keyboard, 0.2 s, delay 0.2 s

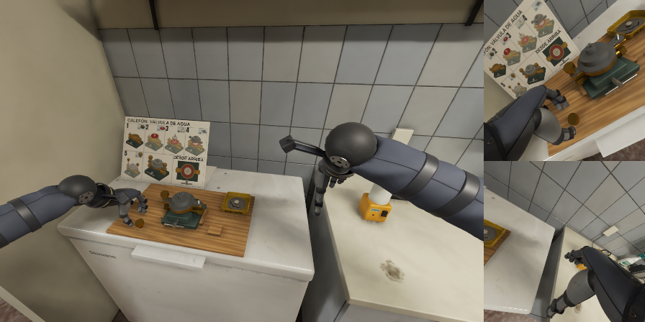R 201 333 379, 0 100 0, 40 0 91, 96, tips 15 -12 123, 21 106 124, 4 106 125, -13 107 122, -28 104 102. L -352 488 453, 1 100 1, -19 1 -98, 42, tips 16 -18 125, 24 -75 126, 6 -76 125, -10 -40 66, -22 -39 59. Base. Camera 554, 0 52 86, 100 0 0

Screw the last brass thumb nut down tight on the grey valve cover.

L> f8 x7 thumb -1 -7 0 index 0 6 0 middle 1 4 1
